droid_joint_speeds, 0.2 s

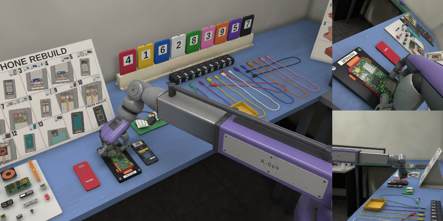R joints 24 85 182 37 -78 -83, 707 -173 15, 1 1 -100, 60 80 1, 15, tips 17 23 105, 17 73 105, 6 32 77, -8 29 70, -17 31 60. Torso joints 592. Base. Camera 363 553 851, 18 -75 -63, -96 -26 3

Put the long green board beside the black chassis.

[0.00, 0.03, -0.002, 0.00, -0.02, 0.02, 0.99, 0.000, 0.000, 0.000, 0.000, 0.000, 0.000, 0.000, -0.002, -0.012, 0.000, -0.003, -0.011, 0.003, 0.001, -0.008, 0.000, 0.000, 0.000, 0.00]
